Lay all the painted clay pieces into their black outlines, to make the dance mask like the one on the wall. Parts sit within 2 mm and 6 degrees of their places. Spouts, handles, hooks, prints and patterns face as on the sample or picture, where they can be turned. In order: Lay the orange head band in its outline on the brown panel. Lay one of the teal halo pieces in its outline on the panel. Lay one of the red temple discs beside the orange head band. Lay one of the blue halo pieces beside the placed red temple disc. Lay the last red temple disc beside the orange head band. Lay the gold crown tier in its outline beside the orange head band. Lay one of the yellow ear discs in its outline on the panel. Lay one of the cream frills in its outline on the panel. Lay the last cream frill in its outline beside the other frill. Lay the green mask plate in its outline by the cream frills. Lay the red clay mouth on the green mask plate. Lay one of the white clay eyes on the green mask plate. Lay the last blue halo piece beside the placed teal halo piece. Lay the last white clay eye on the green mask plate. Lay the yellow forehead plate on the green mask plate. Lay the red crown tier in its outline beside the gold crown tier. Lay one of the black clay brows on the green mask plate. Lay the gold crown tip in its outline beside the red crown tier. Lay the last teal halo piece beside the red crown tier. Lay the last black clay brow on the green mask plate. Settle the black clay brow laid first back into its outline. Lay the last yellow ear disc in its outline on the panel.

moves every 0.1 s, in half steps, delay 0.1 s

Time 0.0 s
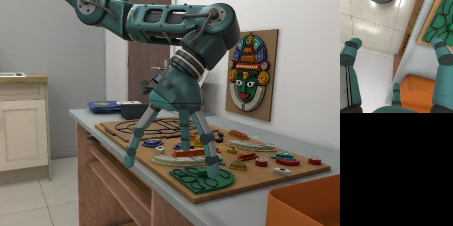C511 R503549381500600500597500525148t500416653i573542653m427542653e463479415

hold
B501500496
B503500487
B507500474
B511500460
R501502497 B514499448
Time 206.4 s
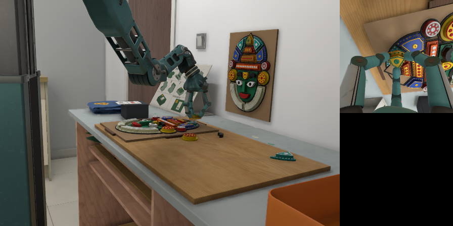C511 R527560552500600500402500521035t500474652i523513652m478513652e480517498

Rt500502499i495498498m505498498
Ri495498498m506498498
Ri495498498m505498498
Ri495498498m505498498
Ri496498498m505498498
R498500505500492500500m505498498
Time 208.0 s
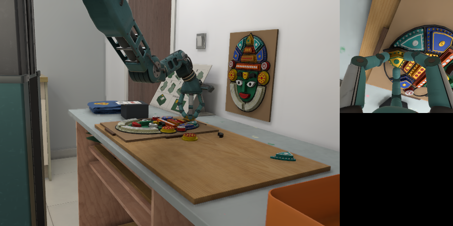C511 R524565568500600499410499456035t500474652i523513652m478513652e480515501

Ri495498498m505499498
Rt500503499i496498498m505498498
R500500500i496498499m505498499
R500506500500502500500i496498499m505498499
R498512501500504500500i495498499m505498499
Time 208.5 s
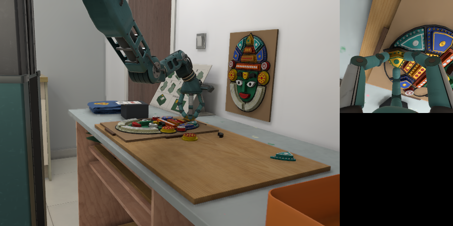C511 R524566568500600500410500457035t500474652i523513652m478513652e480515501

R498514501i495498498m505498498
R500514500i495498498m505498498
R500512500i495498498m505498498
R500508500i495498498m505498498
Ri495498498m505498498
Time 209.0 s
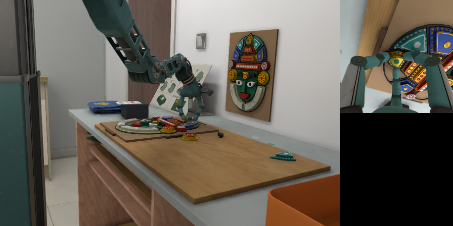C511 R524569568500600500409500458035t500474652i523513652m478513652e480515501

Ri495498498m505498498
Ri495498499m505498498
Ri495498499m505498498
Ri496499499m505499499
Rt500501500i498499500m502499500
Rt500499500i500500499m499500500
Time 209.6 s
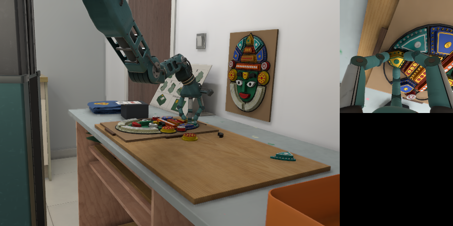C511 R524569568500600500409500458035t500474652i523513652m478513652e480515501

Ri501501500
Rt500498500i502501500m498501500
Ri501501500
Rt500499500
Rt500499500
Ri499500500
R500494500t500498500i501500500m498501500
R500486500
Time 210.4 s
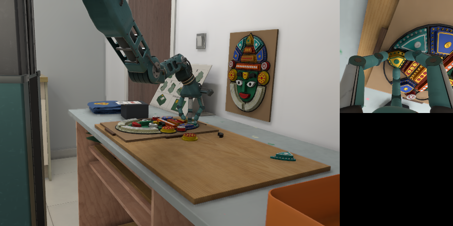C511 R524568568500600500409500458040t500471652i525514652m476514652e480515501

R501472497500502500500m498501500
R504458494i501501500
R517460473500510500500t500495500i504503500m496503500
R533474446500522500500
R547490418498534501500
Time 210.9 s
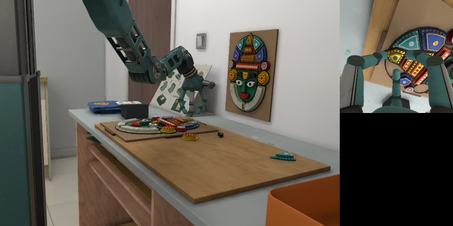C511 R528560563500600501406500465049t500466652i528516652m472516652e481517499

R558496403498540501500
R563498394498542501500
R564500392500544500500
R564500392500546500500
R565500393498548501500
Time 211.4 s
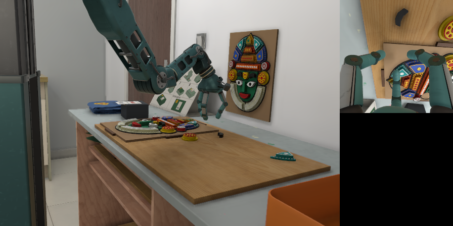C511 R544560535500600501400500504052t500465652i530517652m470517652e487523487

R565500393498548501500
R564502392497548499500
R564500392497548499500
R565500393498548501500
R565500393500548500500
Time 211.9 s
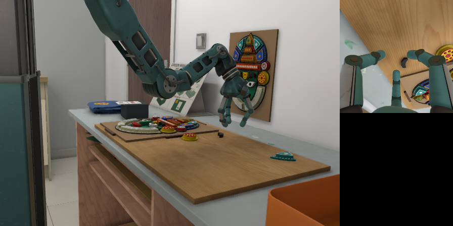C511 R561560507499600500411499546052t500465652i530517652m470517652e496523477

R564500392499548498500
R562500392497548499500
R565498393498548501500
R563502394500546500500
R560506398499542498500
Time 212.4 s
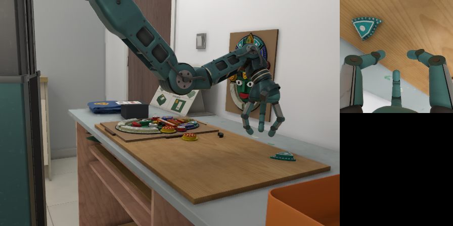C511 R578560479499600501440499580052t500465652i530517652m470517652e509518467

R550516415497536499500
R538526438500526500500
R522530464500516500500
R509526485
R503516497
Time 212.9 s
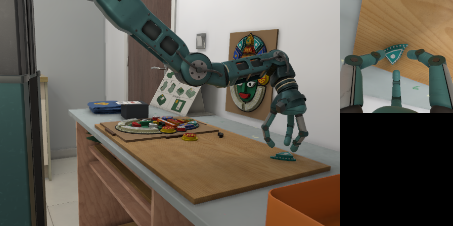C511 R587566464499600500458499591052t500465652i530517652m470517652e516512462

hold
hold
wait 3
R501498502
hold
hold
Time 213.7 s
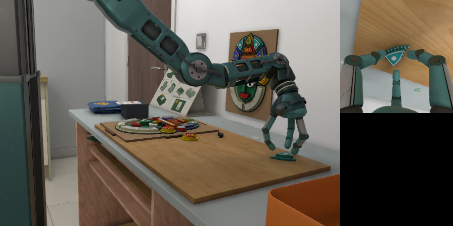C511 R587567464500600500457500590052t500465652i530517652m470517652e516512462

hold
R500508500
R500516500500502500500
R500520500
R500516500t500502500i498499500m502499500
R500512500t500508500i496498500m504498500
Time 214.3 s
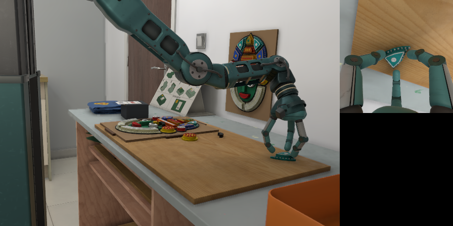C511 R587569464500600500458500591052t500465652i530517652m470517652e516512462

R500506500t500505500
R500502500t500505500i496498500m504498500
Rt500499500i496498500m504498500
Ri501500500m504497500
Rt500503499i497498499m503498499
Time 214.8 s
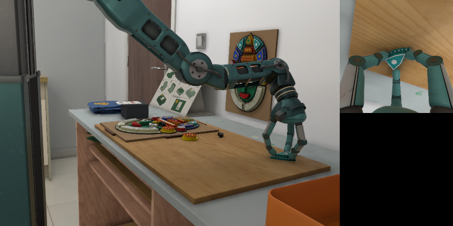C511 R587571464500600500458500591043t500470653i526515653m474515653e516512462

Rt500508498i494496498m506497498
hold
hold
Rm506496498
Rm506496498
Rm505496498
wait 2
R500500500
R500494500i496497498m505496498
R500484500i496497498m505496498
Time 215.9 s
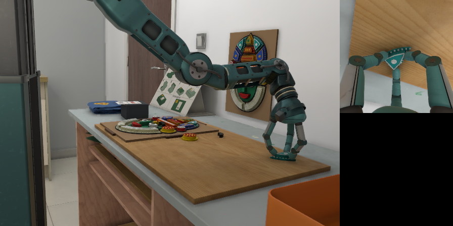C511 R587571464499600500458500591040t500471652i524514652m475514652e516512462

R502468504499502498500i496496498m505495498
R505456511501508497500i497497499m505495498
R510452533502524490500i497496499m505495498
R512458554506538480500i497496499m505495498
R512468573513550470500i497496499m504495498
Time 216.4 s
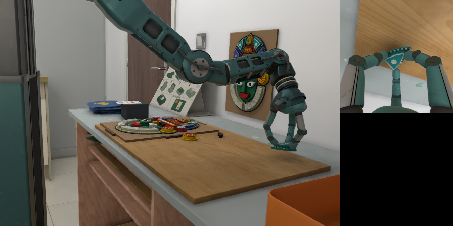C511 R588563467503600501466500594040t500471652i524514652m476514652e517510464

R509480586522558464500i497496499m504495498
R505490596528562468500i497496498m504495498
R500500600532562478500i497496498m504495498
R495500605536562487500i497496498m504495498
R488498608537560495500i497496499m504495498
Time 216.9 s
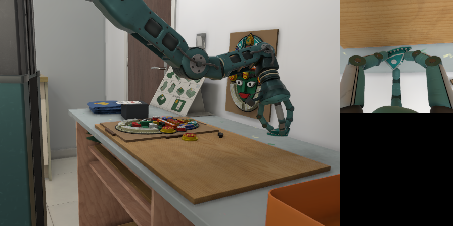C511 R590558493534593512520480596040t500471652i524514652m475514652e515506475

R480496609538560501500i497496499m504495498
R472496610540560507500i497496499m504495498
R465494609540558511500i497496499m504495498
R457492608538556516500i497496499m504495498
R452492606537558521500i497496499m504495498
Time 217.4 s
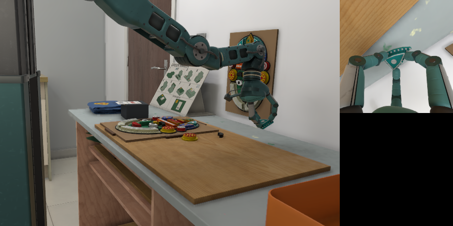C511 R583557522539589523566455561040t500471652i524514652m475514652e516497485

R444494603538558523500i497496499m504495498
R436498600535558524500i497496498m503495498
R432502595533558527500i498495498m503495498
R425506589531558530500t500507498i498495498m503495498
R421506584530560533500i498496499m503494499
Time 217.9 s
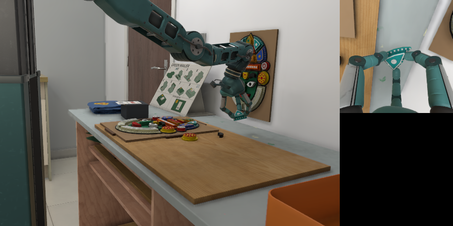C511 R569556547535589530591461510040t500471652i524514652m475514652e513497491

R416504578524562535500i498496499m503494499
R413502571520564537500i498496499m503494499
R412500562512564538500i498495499m504494498
R410500554506564539500i498495499m504494498
R411502547496566537500i498495499m504494498
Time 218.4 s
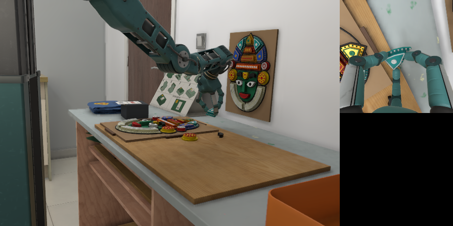C511 R544557568522593529585497447040t500471652i524514652m475514652e499508495

R414508537489566535500i498495499m503494498
R420512531479564533500i498495499m503494498
R424518522474560531500i498495499m503494498
R435520515477554523500i498495499m503494498
R448522510484544513500i498495499m503494499
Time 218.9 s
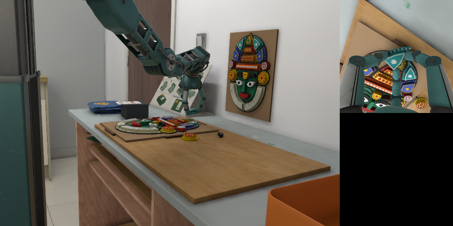C511 R523560576505600508546505411040t500471652i524514652m475514652e491508501

R467522504492528506500i498495499m503494499
R482518499498516501500i498495499m503494499
R493510499i498495499m504494498
Ri498495499m504494498
Ri498495499m503494498
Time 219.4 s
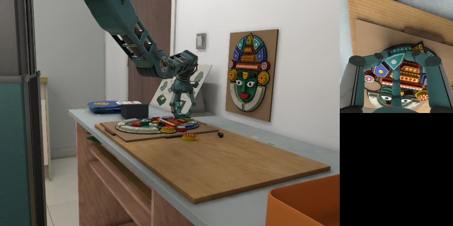C511 R515565577500600500524500403040t500471652i524514652m475514652e486511502

Ri498495499m503494498
Ri498495498m503494498
Ri498495498m503494498
Ri498495498m503494498
R501500497i498495499m503494498
Ri498495499m503494498
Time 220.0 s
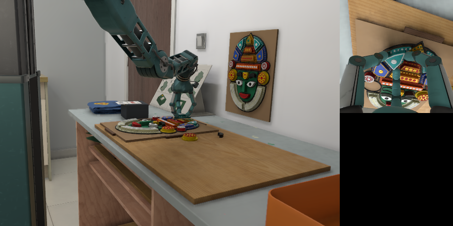C511 R515565577500600500524500403040t500471652i524514652m475514652e486511502

R499500498i498495499m503494498
Ri498495499m503494499
Ri498495499m503494499
R500504500500502500500i498495499m503494499
R497510499502506499500i498495499m503494498
R497514499i498495499m503494498
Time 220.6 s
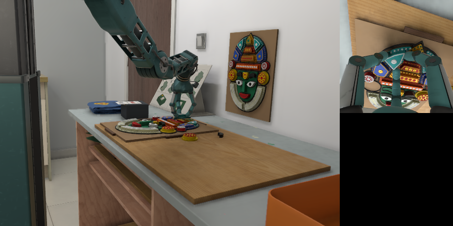C511 R515566576500600500523500403040t500471652i524514652m475514653e486512502

R497514499502504499500i498495499m503494498
R499512498i498495499m503494498
R499508498i498495499m503494498
Ri498495499m503494498
R500500500i498495499m503494499
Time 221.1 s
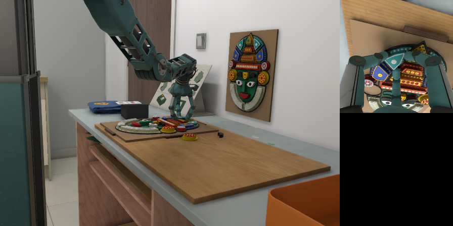C511 R515568576501600501520501402040t500471652i524514652m475514652e485513501

R500500500i498495499m503494499
Ri498495499m503494499
Ri498495499m503494498
Rt500503499i499498499m502497499
Rt500499500i500500499m500500499
Ri501501500m499501500
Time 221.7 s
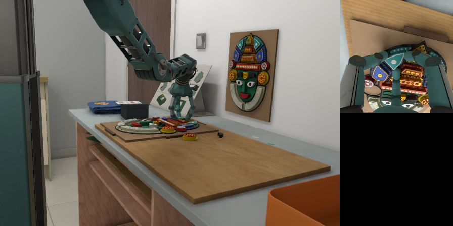C511 R515569576501600501520501402040t500471653i524514652m475514652e485513501

R500500500t500499500i502501500m498501500
Rt500498499i502501500m498501500
Rt500497500i503502500m497502500
Rm497502500
Ri503501500
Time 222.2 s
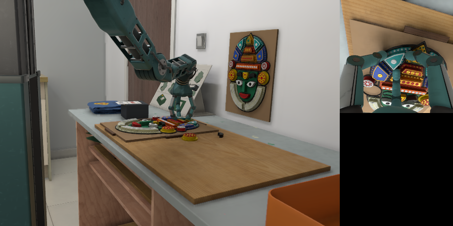C511 R515569576501600501520501402047t500467652i527515652m472516652e485513501

hold
hold
hold
R501498502
R499494503t500498500i502501500m499501500
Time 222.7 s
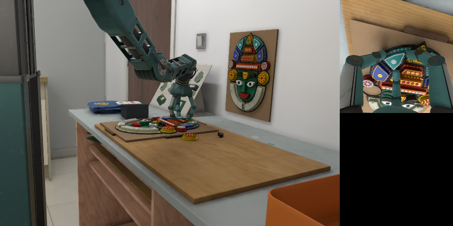C511 R515569576501600501520501402050t500466653i529517652m471517652e485513501

R499488503
R500476500t500499500
R501462497
R511460484498504501500t500506500i496498501m505497500
R526472460498510501500t500512500i491495501m510494500
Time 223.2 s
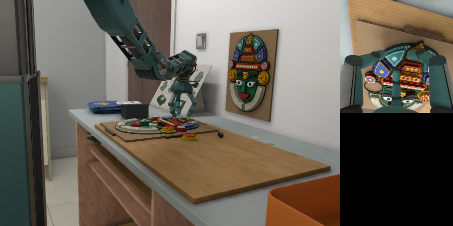C511 R515562576501600502520501402053t500465653i530518652m470517652e485512501

R544486435498518501500t500512500i490494500m510494500
R557494416500524500500t500502499i497498499m502499499
R564498407499526503500t500506498i493496497m507496497
R566500401498528501500t500501500i499500500m501500500
R566500401498530501500t500505499i496497499m505497499
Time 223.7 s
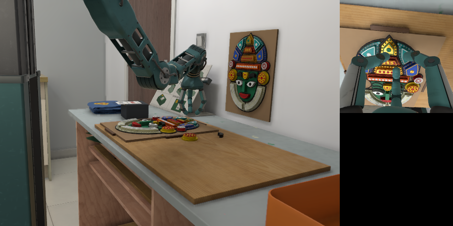C511 R528559557500600501501501400030t500477652i521512651m480512651e489521488

R566500401498530501500t500504499i495497499m505497499
R565502404498530501500t500505498i494497498
R563504405497530499500t500498501i502501501m498501501
R557510414497528499500t500501500i499499500m501500500
R547520432500522500500t500497502i503502502m497502502
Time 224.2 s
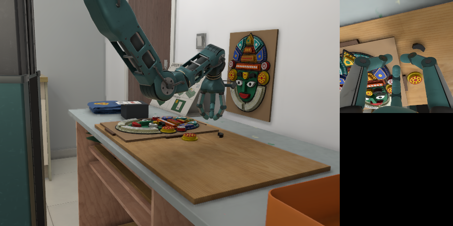C511 R544560534500600500476500403020t500481651i516509650m484509650e492526477

R531526456500514500500t500498501
R516524476500508500500
R507516491
hold
R498502501497500499500
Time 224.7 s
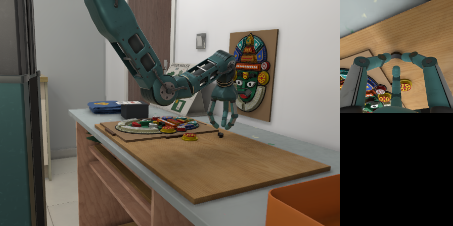C511 R551565523500600501465500406026t500478652i519511652m482511652e493528471

hold
hold
hold
hold
R501512502
R501524502
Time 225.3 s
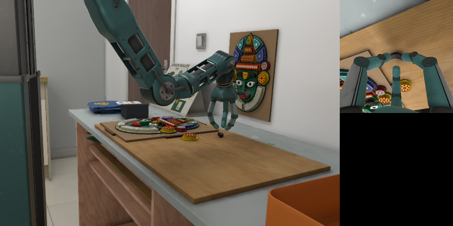C511 R551566523500600500465500406026t500478652i519511652m482511652e493528471

R500528500502498499500
R499524498t500503500i498499500m502499500
R502516499t500505500i496498500m504498500
R500510500
Rt500505500i496498500m504498500
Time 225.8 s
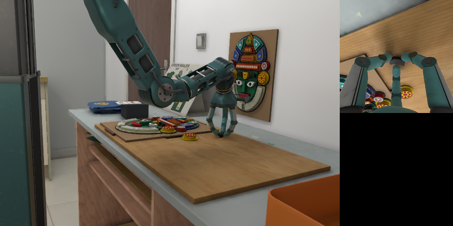C511 R551571523500600500465500406021t500481652i517510652m484509652e492529470

Rt500505500i496498500m504498500
Rt500501500i499500500m501499500
Rt500503498i495497497m505497497
Rt500504497i494496496m507496496
Rt500506497i493496496m508495496
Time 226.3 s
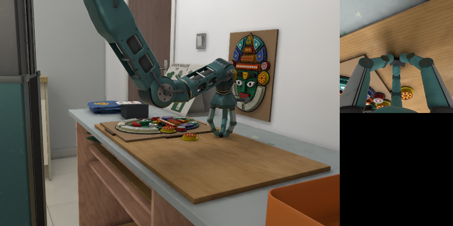C511 R551572523500600500465500406015t500484652i514508652m486508652e491529470

hold
Ri494497498
hold
hold
hold
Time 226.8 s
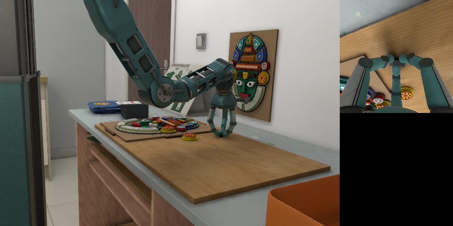C511 R551572523500600500465500406014t500485652i514508652m486508652e491529470

R502498499
R502492499
R500482500
R494468502
R484456509
